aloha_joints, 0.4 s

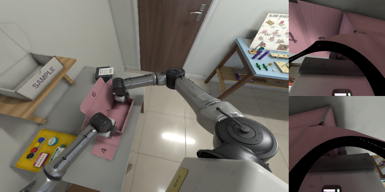R joints 62 39 -76 92 68 -86 25, 543 -210 20, 0 0 -100, 45 -89 0, 9. L joints 66 16 -89 99 66 -88 110, 445 -13 16, 0 0 -100, 45 -89 0, 3. Torso joints 306. Base. Camera 205 -51 640, 34 -39 -85, -75 -66 0
[1.152, 0.273, -1.559, 1.720, 1.152, -1.535, 1.918, 0.03, 1.084, 0.676, -1.333, 1.607, 1.193, -1.509, 0.433, 0.10, 0.306, 0.000, 0.000, 0.000]

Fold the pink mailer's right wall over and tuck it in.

[1.152, 0.274, -1.559, 1.720, 1.151, -1.535, 1.918, 0.14, 1.083, 0.675, -1.334, 1.606, 1.192, -1.507, 0.432, 0.13, 0.306, 0.000, 0.000, 0.000]
